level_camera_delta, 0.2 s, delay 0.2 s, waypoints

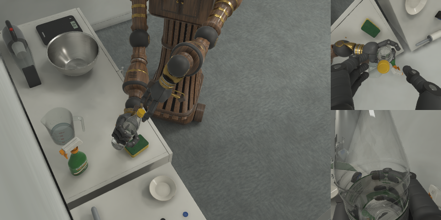R -96 1259 734, -15 -29 -94, -88 -40 27, 0, tips 0 -30 142, 23 -17 122, 0 -17 121, -23 -17 121. L -4 1147 804, -44 88 -18, -12 -26 -96, 73, tips 0 46 145, 23 -44 147, 0 -45 146, -23 -45 146. Camera 1473, 5 82 58, 100 -6 0

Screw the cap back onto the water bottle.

R461484520490513496500t500504500i500494493m500494493r500494494 L513474505501499499501t500500500i500500500m500500500r500500500
